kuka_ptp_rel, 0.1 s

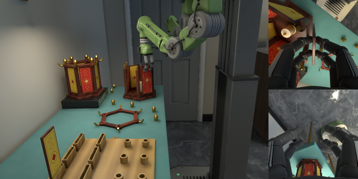R joints 80 -12 67 56 123 144 -111, 152 -616 191, 0 0 -100, -90 43 0, 51, tips 18 -33 147, 18 33 147, -18 32 146, -18 -32 146. L joints -54 -3 47 73 110 159 104, 329 -146 188, 0 0 -100, -50 87 0, 1, tips 18 10 146, 18 -8 146, -18 -8 146, -18 10 146. Torso joints 820. Base. Camera 264 1043 455, 12 -94 -31, -99 -10 -6

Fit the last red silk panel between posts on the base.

R: PTP_REL {A1 0.01, A2 0.01, A3 -0.19, A4 0.10, A5 0.14, A6 -0.17, A7 0.13}
L: PTP_REL {A1 -0.15, A2 1.44, A3 -0.48, A4 -1.78, A5 2.25, A6 -2.53, A7 2.40}
L: GRIP(0.0)
SET_torso({t1 0.9})
